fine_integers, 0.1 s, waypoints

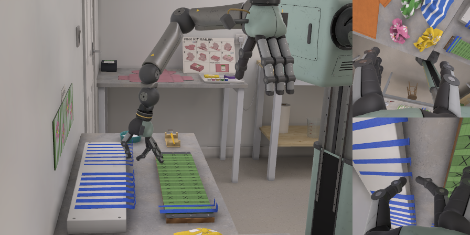R 532 -384 79, 21 -7 -97, -93 30 -22, 19, tips 0 -19 145, 23 102 129, 0 18 146, -23 101 131. L 547 423 528, 0 0 -100, 0 -100 0, 126, tips 0 76 145, 23 -74 147, 0 -74 147, -23 -74 147. Base. Camera 1093 1246 720, -39 -88 -27, -92 40 3
53228,-38427,7919,-17626,24220,-2710,1916,0,-1935,14471,2303,10222,12915,0,1751,14619,-2303,10095,13072,54663,42254,52849,-31414,23,6,12610,0,7572,14487,2303,-7407,14654,0,-7407,14654,-2303,-7407,14654,0,0,0

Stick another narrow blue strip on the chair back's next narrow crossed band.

53535,-38548,7320,-17656,24244,-2704,1995,0,-1957,14502,2303,10191,12938,0,1762,14615,-2303,10277,12948,54742,42329,52780,-31420,27,3,12610,0,7572,14487,2303,-7407,14654,0,-7407,14654,-2303,-7407,14654,17,-42,-3
